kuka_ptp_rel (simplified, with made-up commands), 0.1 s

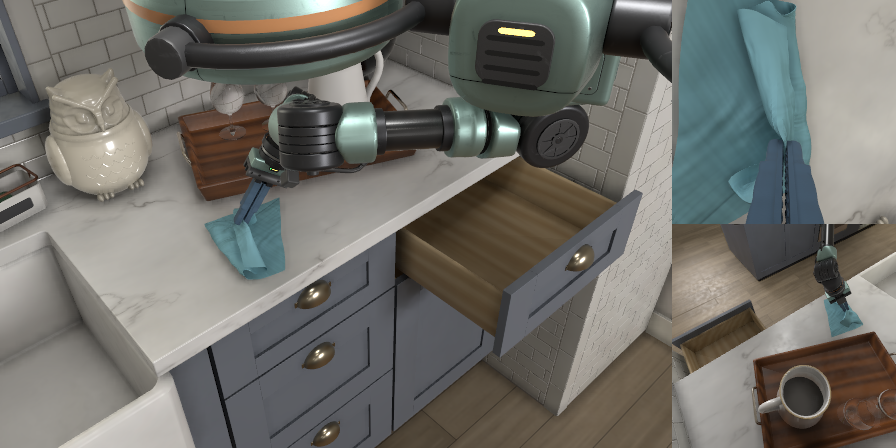R joints -128 96 111 106 -59 -78 -23, 63 493 966, -32 42 -85, -51 68 53, 2. Torso joints 644. Camera -714 -56 1695, 71 33 -63, 39 -92 -4

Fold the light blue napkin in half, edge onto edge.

PTP_REL {A1 -0.39, A2 0.00, A3 0.34, A4 0.97, A5 1.11, A6 0.44, A7 -0.13}
GRIP(5.1)
